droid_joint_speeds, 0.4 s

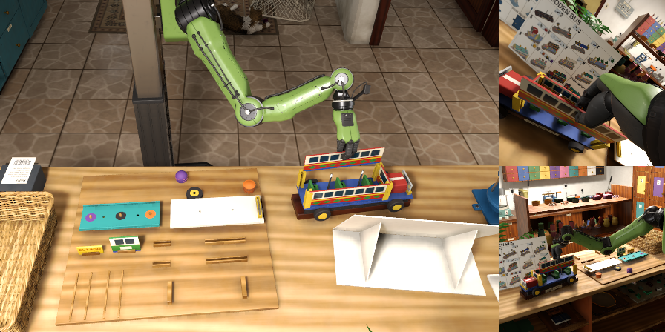R joints 31 43 89 -112 68, 499 -534 196, 0 -3 -100, 2 -100 3, 0, tips 15 38 124, 24 53 125, 6 54 125, -10 43 55. Torso joints 767. Base. Camera 53 -1509 1172, 11 69 -72, 99 -11 4

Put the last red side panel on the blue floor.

[0.00, 0.00, -0.01, 0.01, 0.00, 1.00, 0.000, 0.000, 0.000, 0.000, 0.000, 0.000, 0.000, 0.000, 0.000, 0.000, 0.000, 0.000, -0.015, 0.000, 0.000, 0.000]
